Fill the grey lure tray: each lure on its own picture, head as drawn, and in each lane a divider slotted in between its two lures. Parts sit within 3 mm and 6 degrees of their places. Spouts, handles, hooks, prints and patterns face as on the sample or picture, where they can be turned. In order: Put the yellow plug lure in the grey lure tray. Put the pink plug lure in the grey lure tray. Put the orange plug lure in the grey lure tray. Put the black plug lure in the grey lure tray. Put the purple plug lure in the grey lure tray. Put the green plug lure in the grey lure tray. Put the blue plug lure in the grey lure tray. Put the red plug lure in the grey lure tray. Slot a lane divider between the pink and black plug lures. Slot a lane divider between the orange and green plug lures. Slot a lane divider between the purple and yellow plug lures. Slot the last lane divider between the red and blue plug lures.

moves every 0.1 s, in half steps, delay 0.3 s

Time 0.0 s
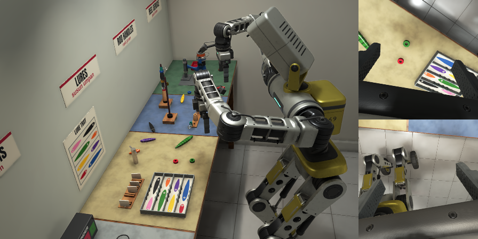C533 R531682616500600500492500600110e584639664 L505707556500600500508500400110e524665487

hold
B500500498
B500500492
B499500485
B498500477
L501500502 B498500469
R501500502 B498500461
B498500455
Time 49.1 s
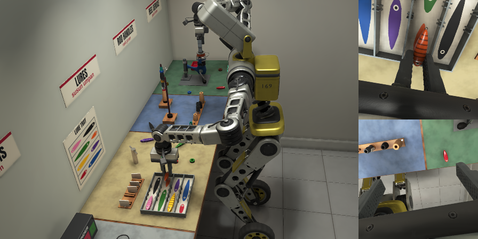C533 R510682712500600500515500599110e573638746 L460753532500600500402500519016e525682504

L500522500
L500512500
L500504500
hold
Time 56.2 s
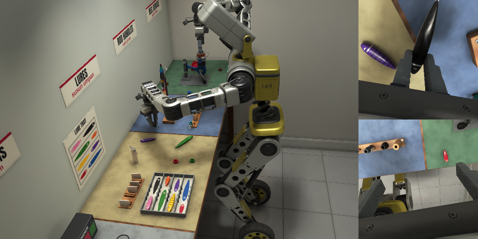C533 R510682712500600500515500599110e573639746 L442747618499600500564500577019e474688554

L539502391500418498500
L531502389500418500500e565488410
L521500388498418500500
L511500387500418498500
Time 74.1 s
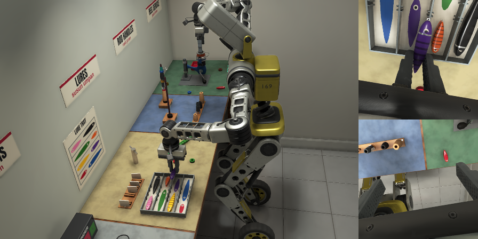C533 R510682712500600500515500599110e573639746 L470750528499600500402500521016e535679501

hold
hold
hold
L500506502502500502500
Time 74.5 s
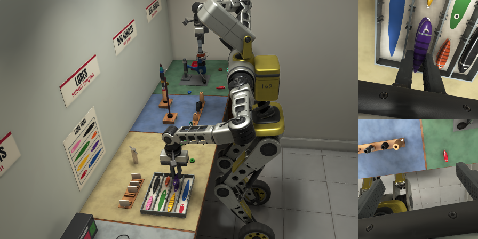C533 R510682712500600500515500599110e573639746 L470752526500600499402500520016e535679501

L500512502502498502500
L502522500
L500528500
L500526500
L500520500
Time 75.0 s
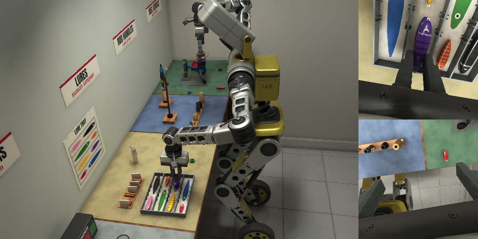C533 R510682712500600500515500599110e573639746 L470755526499600500402499519016e535679501

L502512500
hold
hold
hold
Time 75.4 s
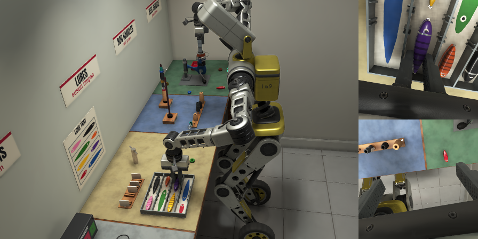C533 R510682712500600500515500599110e573639746 L470759526499600500402499519016e534680501

hold
L500500500500500500510
L500500500500500500503
L500498500
L500484500
L500470500
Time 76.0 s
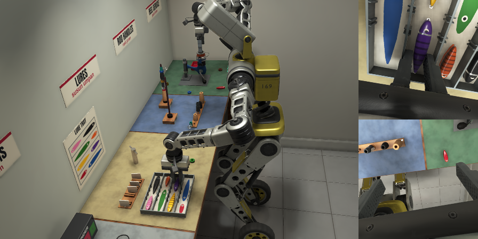C533 R510682712500600500515500599110e573639746 L470759526499600500402499519019e534680501

L500462500
L500462502500502498500
L499468514500504498500
L501476532500510500512
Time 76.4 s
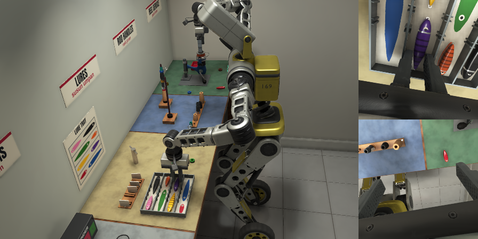C533 R510682712500600500515500599110e573639746 L470755526499600500402499519019e536679501

L501482566500518500500
L503486597500526500500
L503490613500530500500
L503496615500530500500
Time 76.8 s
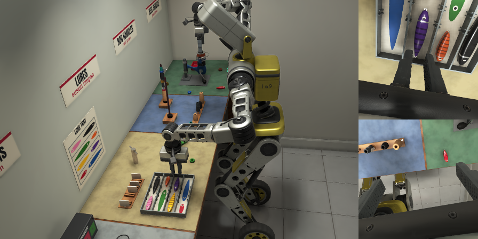C533 R510682712500600500515500599110e573639746 L471748534500600500404500526031e534679501

L503498617500530500500e419514524
L503500617500530500500e412510534
L503500615502530500500
L505504613502528498500
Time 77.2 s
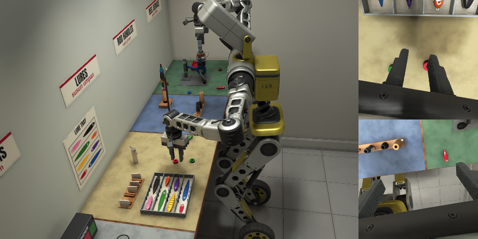C533 R510682712500600500515500599110e573638746 L471747555500600500410500545031e519683505

L503506611500526500500
L502510601500522500500
L503512569500514500500
L503512534502506500500
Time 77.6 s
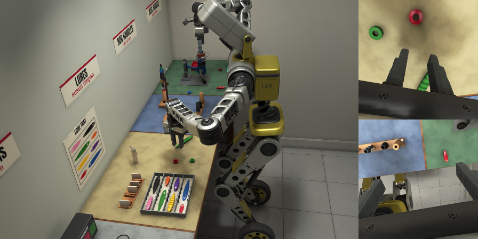C533 R510682712500600500515500599110e573639746 L472747580500600500422500563031e500687516

L501508512502502500500
hold
hold
hold
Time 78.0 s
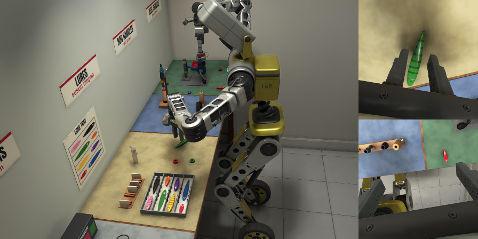C533 R510682712500600500515500599110e573639746 L472749592500600500428500570031e493689523

hold
L500514500
L500528500
L498536500e498506504
L500534502500502500500
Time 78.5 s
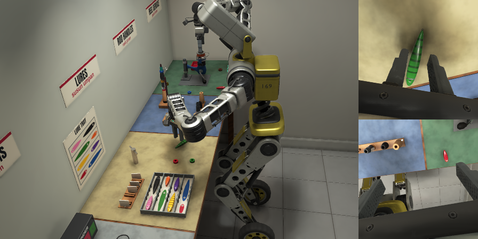C533 R510682712500600500515500599110e573639746 L472750593500600500428500570031e493690523

L500530500
L500526500
L500516500
L500508500
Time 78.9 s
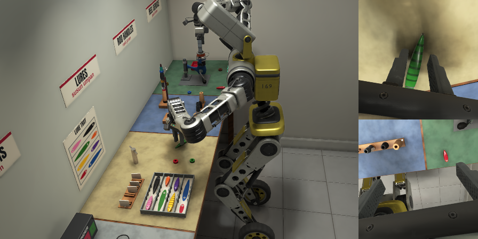C533 R510682712500600500515500599110e573639746 L472757593500600500429500570031e492692524

hold
hold
L500500500500500500480
hold
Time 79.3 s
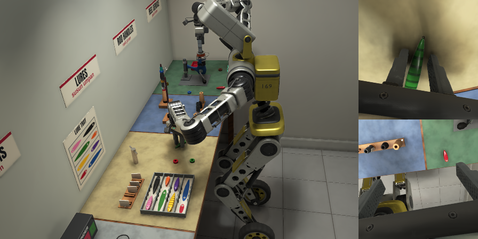C533 R510682712500600500515500599110e573639746 L472760593500600500429500570031e492693524

hold
hold
hold
L500500500500500500494
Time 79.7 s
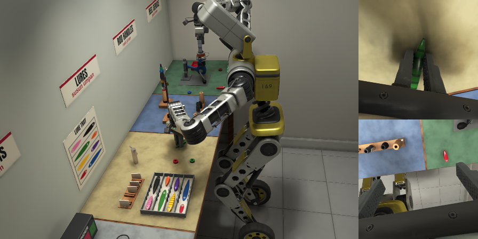C533 R510682712500600500515500599110e573639746 L472760593500600500429500570016e492693524

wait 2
L500484500
L498466496500498500500
L496452478500494500500
L490448455498490498500
L485458426500486498500
L481472404500482500500
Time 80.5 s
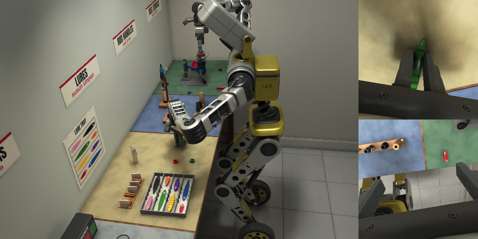C533 R510682712500600500515500599110e573639746 L472754591500600500428500569016e494690522

L479482391500480500500
L479488391498480500500
L479492391498482500500
L479496391500482500500
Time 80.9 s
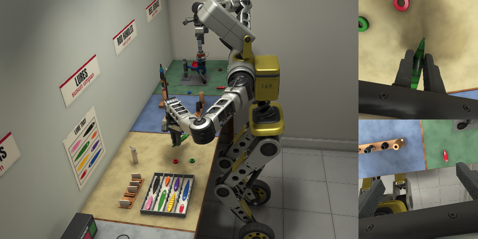C533 R510682712500600500515500599110e573639746 L468747572501600500420500559016e507685511

L479498389500482500500
L479498389498482500500
L479500391498482502500
L479502391500480502500
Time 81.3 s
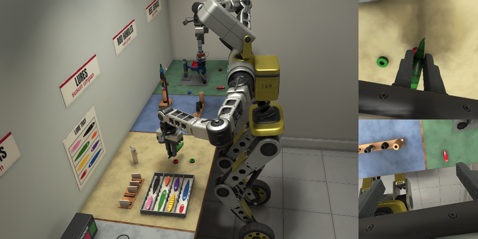C533 R510682712500600500515500599110e573639746 L464746551501600500413500549016e520683505

L479502391500480500500
L479504391498482500500
L479506391498482500500
L478510393500482500500
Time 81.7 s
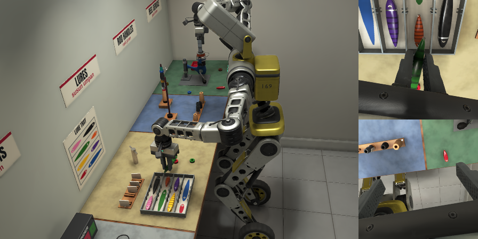C533 R510682712500600500515500599110e573639746 L460746528500600500407500537016e527681503

L480516398500484500500
L481520410498488502500
L486520438498492502500
L493518471
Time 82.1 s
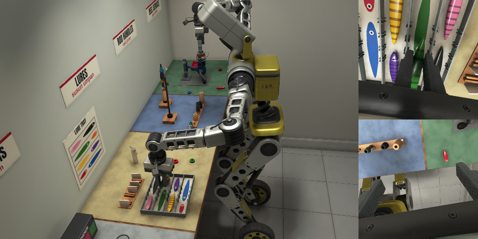C533 R510682712500600500515500599110e573639746 L455748505501600501403501524016e525682503

L499512492
hold
L500500500
hold
